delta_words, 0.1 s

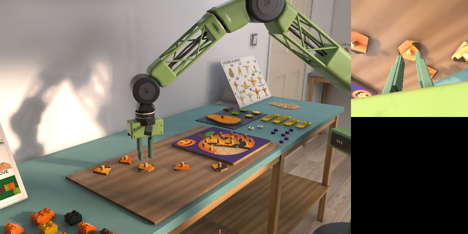R -99 451 1055, 0 100 0, -89 0 -46, 25. Base. Camera 497, 0 28 96, 100 0 0

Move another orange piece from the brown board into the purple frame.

R left 1 down 13 away 1 B500500500
